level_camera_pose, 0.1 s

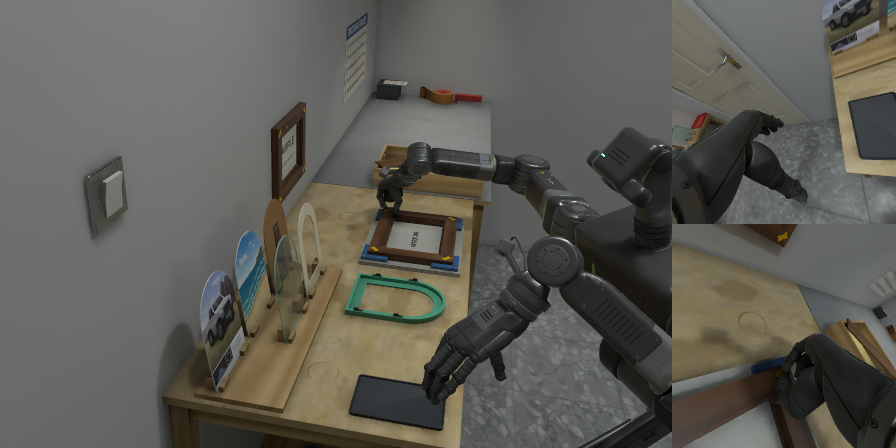R 179 775 1702, 1 100 0, -52 1 85, 1, tips 18 34 107, 19 55 109, 7 45 65, -10 42 59, -21 41 53. L 211 611 746, 0 100 0, 96 0 27, 96, tips 15 12 123, 21 -106 124, 4 -106 125, -13 -107 122, -28 -104 102. Base. Camera 804, 1 43 90, 100 -3 0
R545694676501600500448501585001t500500500i500500500m500500500r500500500l500500500 L553653437500600500596500527096t500500500i500500500m500500500r500500500l500500500 B500500500

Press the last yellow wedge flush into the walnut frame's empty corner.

R545693675502600499448502585007t500496500i499506500m500500501r500500501l500500501
